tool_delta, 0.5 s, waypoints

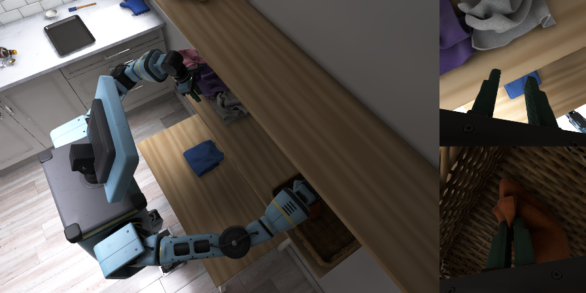R 318 1047 393, 11 97 23, 97 -6 -22, 6. L -106 972 821, 42 91 -3, -9 1 -100, 31. Base. Camera 2236, -1 87 50, 100 1 0

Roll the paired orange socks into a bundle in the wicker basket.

R505508465501503520498 L500500500 B500500500
